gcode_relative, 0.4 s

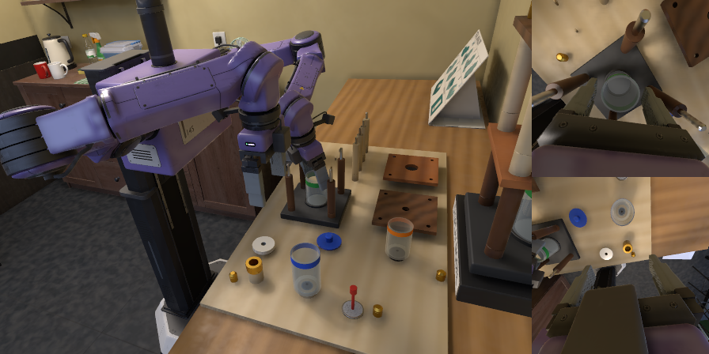R 447 -268 263, 0 0 -100, 0 -100 0, 94. L 456 2 112, 18 18 -97, 71 -70 0, 75. Base. Camera 696 -769 627, -38 76 -53, 92 39 -10

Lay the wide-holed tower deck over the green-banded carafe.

T2 G91 G1 X28.3 Y31.8 Z67.1 A-2.3 B0.7 C6.2 S75.2
